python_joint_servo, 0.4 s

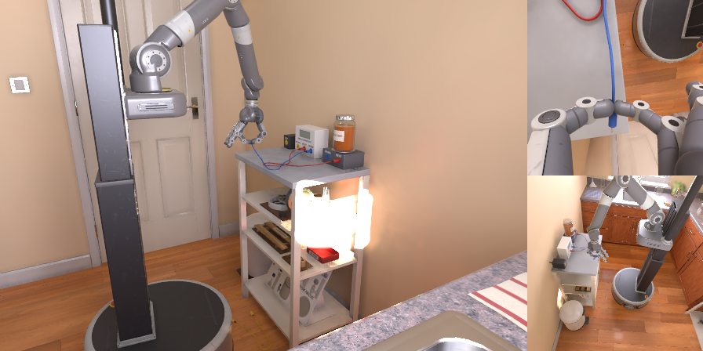R joints -14 46 16 111 -29 33 -141, 489 234 932, -5 1 -100, -100 6 5, 0, tips 0 -14 158, 30 108 169, 0 8 160, -30 108 169. Torso joints 918. Base. Camera -11 -1358 1292, 32 90 -30, 94 -34 -1
arm.servo_j([-0.250, 0.805, 0.273, 1.932, -0.499, 0.569, -2.467])
arm.gripper.move(0.000)
arm.move_thumb(0.000, -0.014, 0.158)
arm.move_index(0.030, 0.108, 0.169)
arm.move_middle(0.000, 0.008, 0.160)
arm.move_ring(-0.030, 0.108, 0.169)
torso.move(0.918)
base.move(0.000, 0.000, 0.000)

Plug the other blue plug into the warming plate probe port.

arm.servo_j([-0.032, 0.740, 0.312, 1.911, -0.374, 0.661, -2.470])
arm.move_thumb(0.000, -0.006, 0.154)
arm.move_index(0.030, 0.101, 0.174)
arm.move_middle(0.000, -0.004, 0.153)
arm.move_ring(-0.030, 0.100, 0.173)
